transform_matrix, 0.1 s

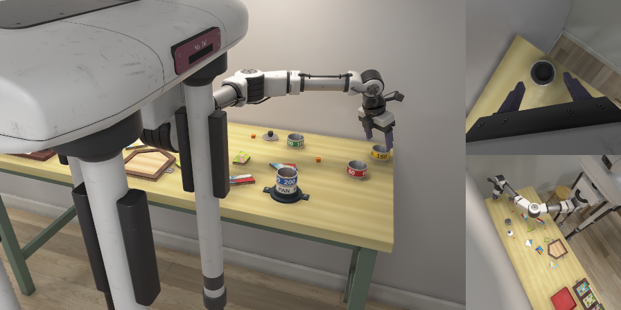R 775 -475 74, 26 -25 -93, -67 -75 1, 77. Base. Camera -456 -431 663, 81 31 -49, 35 -94 -1
matrix: 0.700 -0.665 0.259 0.775 -0.618 -0.746 -0.246 -0.475 0.357 0.012 -0.934 0.074; gripper: 0.077
base: 0.000 0.000 0.000

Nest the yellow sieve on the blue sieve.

matrix: 0.700 -0.664 0.262 0.775 -0.616 -0.748 -0.247 -0.476 0.360 0.012 -0.933 0.071
